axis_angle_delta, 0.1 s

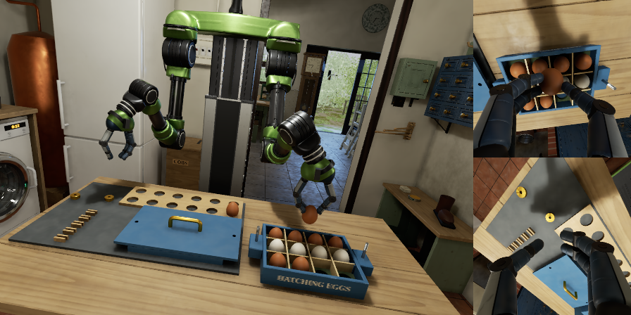R 468 -303 180, 11 -8 -99, -82 56 -14, 25, tips 0 -22 145, 12 20 146, -12 20 146. L 587 345 151, 0 6 -100, 20 98 6, 27, tips 0 23 145, 12 -21 146, -12 -22 147. Base. Camera 1276 152 501, -95 -6 -32, -10 99 12

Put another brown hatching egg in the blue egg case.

right position: 0.0 0.0 0.0; gripper: 2.5; thumb: 0.0 0.0 0.0; index: 0.0 0.0 0.0; middle: 0.0 0.0 0.0
left position: 7.7 2.0 -0.6; rotation: 0.02 -0.06 1.00 7.0; gripper: 1.2; thumb: 0.0 -0.8 -0.2; index: 0.0 0.6 -0.2; middle: 0.0 0.7 -0.2
base: 0.0 0.0 0.0
